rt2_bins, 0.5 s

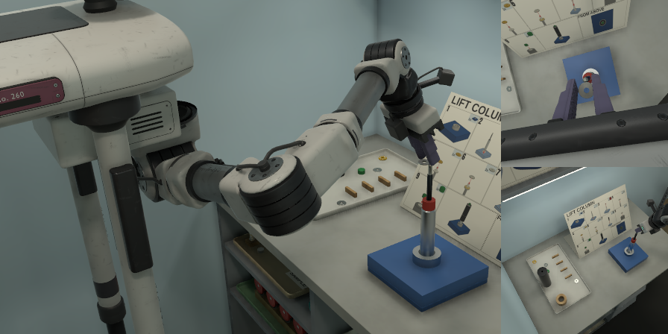R 683 -193 280, 43 -2 -90, -5 -100 -1, 22. Base. Camera -106 -1036 819, 40 81 -43, 87 -48 -8

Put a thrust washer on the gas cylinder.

0 138 128 121 128 127 128 212 128 128 128
